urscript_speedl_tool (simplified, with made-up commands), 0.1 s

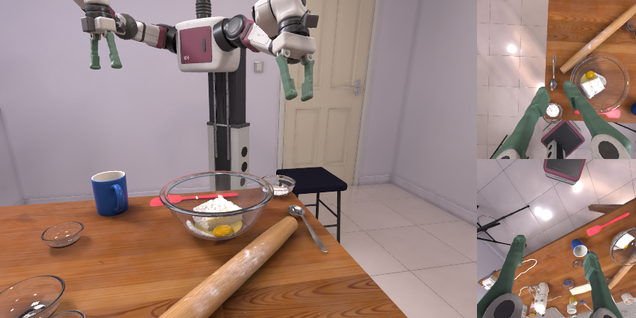R -394 -43 860, 0 100 0, 82 0 -57, 100. L 130 28 609, 8 93 -36, -89 -10 -45, 26. Camera 328, 0 28 96, 100 0 0

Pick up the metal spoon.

right: speedl(in_tool([0.000, 0.001, 0.000, 0.00, 0.00, 0.00]), a=5)
right: rq_move(0)
left: speedl(in_tool([0.081, -0.019, 0.036, -0.05, 0.03, 0.65]), a=5)
left: rq_move(196)
